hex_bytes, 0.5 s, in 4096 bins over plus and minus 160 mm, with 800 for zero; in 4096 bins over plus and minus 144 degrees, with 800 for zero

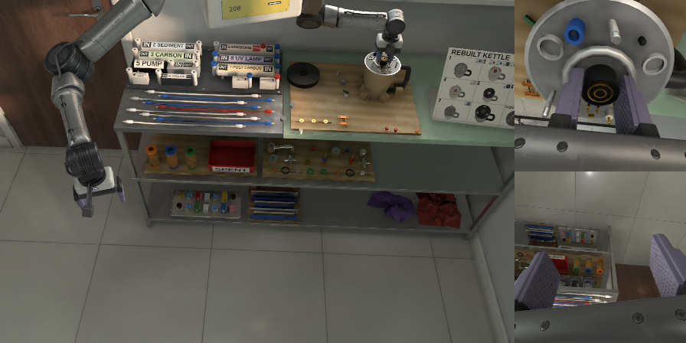R -400 1091 708, 0 100 0, -97 0 -26, 94. L 552 1258 1519, 0 100 0, 100 0 -3, 34. Base. Camera 1456, 2 80 59, 100 -2 0

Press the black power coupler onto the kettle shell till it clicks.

8008008008008008000008057F988D800800800C93800800800
